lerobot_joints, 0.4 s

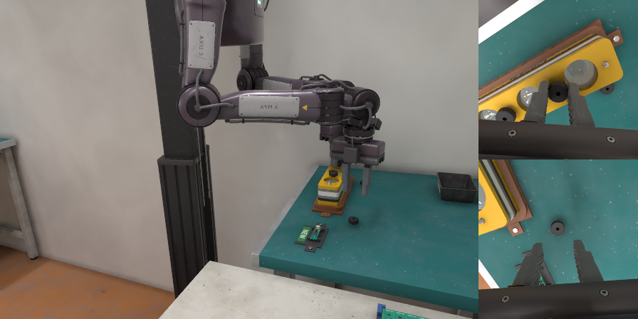R joints -12 3 -13 103 -5 -90 -45, 377 -149 96, 0 0 -100, 89 -46 0, 36. L joints -3 3 -42 94 70 -90 106, 347 67 92, 0 0 -100, 73 68 0, 22. Torso joints 901. Base. Camera 278 -992 446, -21 93 -31, 98 20 -5
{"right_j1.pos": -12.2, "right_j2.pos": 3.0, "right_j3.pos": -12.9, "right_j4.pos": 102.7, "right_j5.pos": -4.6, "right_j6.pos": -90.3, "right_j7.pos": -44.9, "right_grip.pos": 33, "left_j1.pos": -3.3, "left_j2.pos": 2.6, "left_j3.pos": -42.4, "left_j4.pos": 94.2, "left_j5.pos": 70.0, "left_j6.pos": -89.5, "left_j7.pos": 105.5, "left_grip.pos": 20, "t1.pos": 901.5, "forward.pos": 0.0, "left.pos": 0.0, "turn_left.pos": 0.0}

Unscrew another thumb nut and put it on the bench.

{"right_j1.pos": -12.2, "right_j2.pos": 3.0, "right_j3.pos": -12.9, "right_j4.pos": 102.7, "right_j5.pos": -4.6, "right_j6.pos": -90.3, "right_j7.pos": -44.9, "right_grip.pos": 33, "left_j1.pos": -2.0, "left_j2.pos": 3.7, "left_j3.pos": -44.2, "left_j4.pos": 94.5, "left_j5.pos": 72.0, "left_j6.pos": -91.2, "left_j7.pos": 133.5, "left_grip.pos": 13, "t1.pos": 901.7, "forward.pos": 0.1, "left.pos": 0.1, "turn_left.pos": 0.0}
